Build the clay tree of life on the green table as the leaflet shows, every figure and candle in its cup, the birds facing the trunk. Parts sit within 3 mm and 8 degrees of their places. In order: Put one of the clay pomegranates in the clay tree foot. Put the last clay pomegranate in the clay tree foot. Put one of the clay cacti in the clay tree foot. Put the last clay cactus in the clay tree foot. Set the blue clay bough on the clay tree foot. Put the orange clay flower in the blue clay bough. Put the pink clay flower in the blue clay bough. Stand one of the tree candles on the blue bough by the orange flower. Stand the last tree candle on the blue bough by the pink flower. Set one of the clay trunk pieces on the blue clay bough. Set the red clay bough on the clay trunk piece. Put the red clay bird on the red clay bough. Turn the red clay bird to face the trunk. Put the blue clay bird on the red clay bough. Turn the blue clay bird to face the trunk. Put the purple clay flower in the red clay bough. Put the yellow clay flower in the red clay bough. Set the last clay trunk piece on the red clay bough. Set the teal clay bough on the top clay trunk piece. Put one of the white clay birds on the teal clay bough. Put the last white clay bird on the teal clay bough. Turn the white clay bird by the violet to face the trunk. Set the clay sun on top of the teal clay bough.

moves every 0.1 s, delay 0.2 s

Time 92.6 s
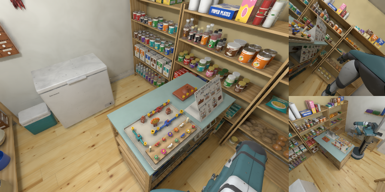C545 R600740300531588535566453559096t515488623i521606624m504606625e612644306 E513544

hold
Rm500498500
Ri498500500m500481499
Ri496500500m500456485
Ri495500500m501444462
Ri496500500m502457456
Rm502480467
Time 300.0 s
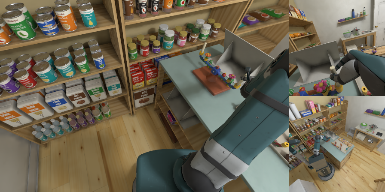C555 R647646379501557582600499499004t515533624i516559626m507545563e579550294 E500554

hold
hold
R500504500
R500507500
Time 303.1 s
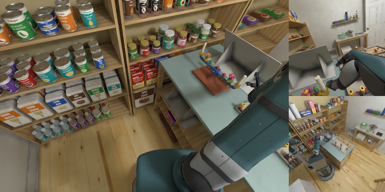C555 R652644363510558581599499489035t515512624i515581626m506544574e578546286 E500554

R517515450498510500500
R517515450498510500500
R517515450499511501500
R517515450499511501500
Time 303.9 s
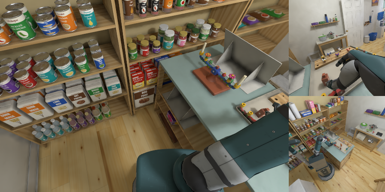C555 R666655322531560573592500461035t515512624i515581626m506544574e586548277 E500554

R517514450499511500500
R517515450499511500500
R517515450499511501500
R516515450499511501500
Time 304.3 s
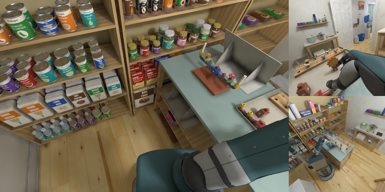C555 R673662301542562567585500447035t515512624i515581626m506544574e593551271 E500554

R514514454499510501500
R512512461499508501500
R510510470499506500500
R507508478499504500500
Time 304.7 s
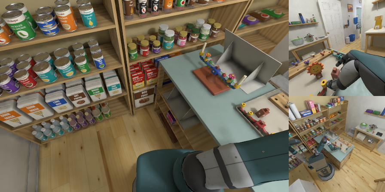C555 R680668282551563559576500435035t515512624i515581626m506544574e600555265 E500554

R504506486499503500500
R502505492
R501504496
R500503498
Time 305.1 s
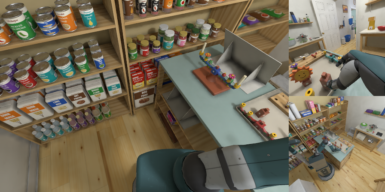C555 R683672272554564555572500430035t515512624i515581626m506544574e604558261 E500554

hold
R500501500
hold
hold
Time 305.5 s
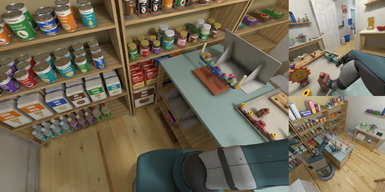C555 R684673271554564555571500430035t515512624i515581626m506544574e605559261 E500554

hold
R505506506500499500500
R510513512500498500500
R514518516500497500500
R515518517500497500500
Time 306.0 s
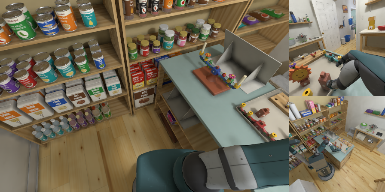C555 R685675273554564555572500430035t515512624i515581626m506544574e606560261 E500554

R513516515500497500500
R510513512500498500500
R507509508
R505505505500499500500
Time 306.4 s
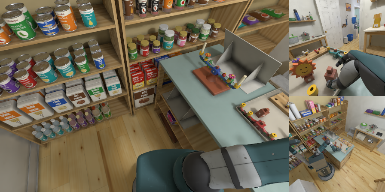C555 R691682279551564558575500434035t515512624i515581626m506544574e612567264 E500554

hold
hold
R500500500
hold
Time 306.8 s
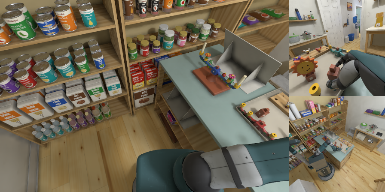C555 R692684281550564558576500435035t515512624i515581626m506544574e615570265 E500554

Rt500505500i500495500
hold
Rt500505500
Rt500504500i500494500
Rt500504500i500494500
Rt500504500i500494500
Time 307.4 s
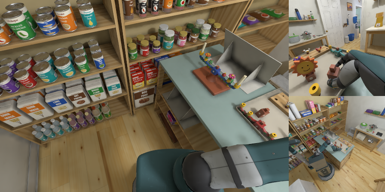C555 R692684281550564558576500435028t515517624i515577626m506544574e615570265 E500554

Rt500504500i500493500
Rt500504500i500494500
Rt500504500i500493500
Rt500501500i500497499
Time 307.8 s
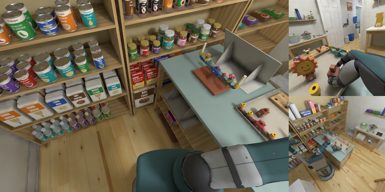C555 R692684281550564558576500435021t515521624i515570626m506544574e615570265 E500554

Rt500504499i501494498m500500499
Rt500508498i501491497m500500497
R499499500i501492498
R499493500m500500497
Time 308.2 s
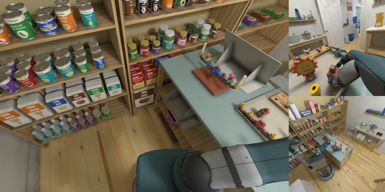C555 R692684281550564558576500435019t515521625i515567625m506544574e615570265 E500554

R500486500m500500497
R500479500m500500497
R500473501m500500497
R499469508500498500500
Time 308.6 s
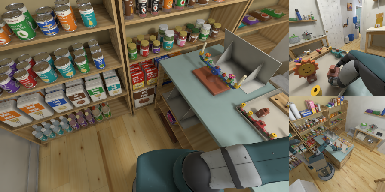C555 R692681281550564558576500435018t515522624i515567625m506544570e613568265 E500554

R498468517500496500500m500500497
R498472530500494500500
R498476541500492500500
R498482548500490500500t502508499m500501497
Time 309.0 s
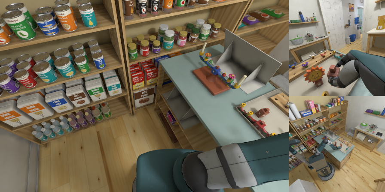C555 R692668286549564560578500437018t515522624i515567625m506544567e605559266 E500554

R497486551500490500500
R496489552500490500500
R496490553500490500500
R496491553500490500500
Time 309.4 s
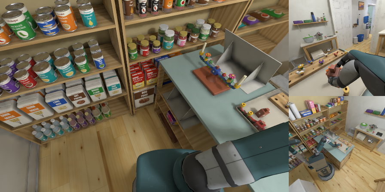C555 R691661306540564566586500448019t515522624i515567625m506545564e599555272 E500554

R496492552500490500500
R496493549500491500500
R496494545500492500500
R497495537500494500500
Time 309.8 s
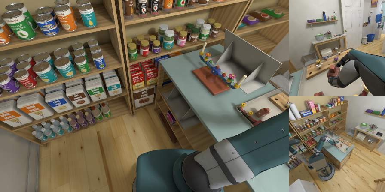C555 R689657327530565570592499461019t516522624i515567625m506545563e597555279 E500554

R497495529500495500500
R498496520
R498497513500498500500
hold
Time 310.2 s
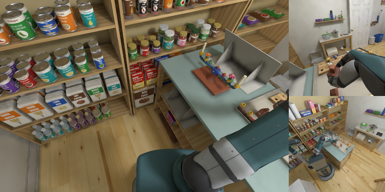C555 R688655342524565572595499469019t516522624i515567625m506545563e596557285 E500554

R500499502
hold
hold
B499500501
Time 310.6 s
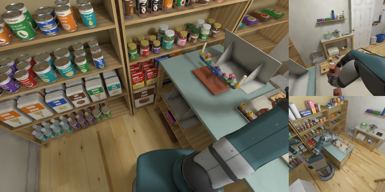C555 R687655344523565573595499470019t516522624i515567625m506545563e596557286 E500554

B492500504
B478500511
B463499519
B451499526
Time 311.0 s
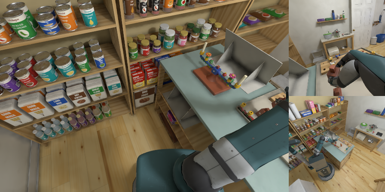C555 R688655344523565572595499470019t516522624i515567625m506545563e596557285 E500554

R499499500 B444499528
R499500501 B441499529
B444498529
R499499500500500499500 B452499526
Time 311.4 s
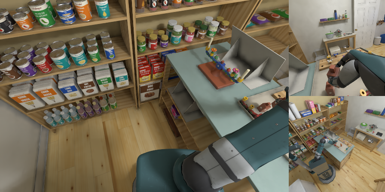C555 R687655344523565573595499470019t516522624i515567625m506545563e597557288 E500554

R500500501 B464499518
R501501501 B479500510
hold
hold
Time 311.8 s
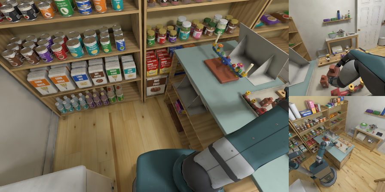C555 R687655345524564573595499470019t516522624i515567625m506545563e597557287 E500555

hold
hold
R500499499
hold
